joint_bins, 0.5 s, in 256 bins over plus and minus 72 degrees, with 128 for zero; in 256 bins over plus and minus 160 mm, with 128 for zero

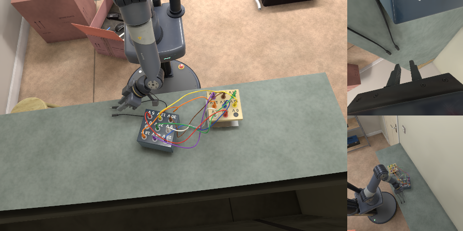R joints -7 45 117 -77 52 -5, 399 -128 107, 12 -76 -64, 97 -4 24, 26. Torso joints 545. Base. Camera 809 127 968, -36 -4 -93, 9 99 -8

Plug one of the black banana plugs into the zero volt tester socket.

135 144 122 121 124 111 61 128 128 128 128
